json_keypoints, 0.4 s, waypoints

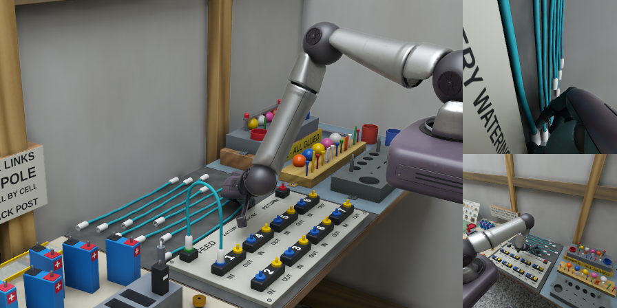R 597 -83 13, 7 -77 -64, 100 9 0, 12, tips 15 28 124, 15 66 126, 7 43 74, -10 41 66, -21 39 60. Base. Camera -197 1218 714, 51 -79 -35, -83 -55 3
{"arm": {"points": [588.8, 9.4, 89.5, 581.1, -84.0, 12.9, 612.7, -81.2, 12.9], "thumb": [15.4, 27.7, 124.3], "index": [15.2, 65.7, 125.5], "middle": [6.6, 43.3, 74.1], "ring": [-9.7, 40.6, 65.7], "little": [-21.5, 38.7, 60.0]}, "base": [0.0, 0.0, 0.000]}

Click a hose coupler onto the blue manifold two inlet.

{"arm": {"points": [588.1, 9.6, 88.0, 583.9, -83.5, 11.3, 608.6, -81.4, 11.4], "thumb": [14.7, 32.9, 124.2], "index": [15.1, 60.8, 125.5], "middle": [6.6, 43.5, 73.4], "ring": [-9.7, 40.6, 65.5], "little": [-21.3, 38.6, 60.0]}, "base": [0.1, 0.0, 0.000]}
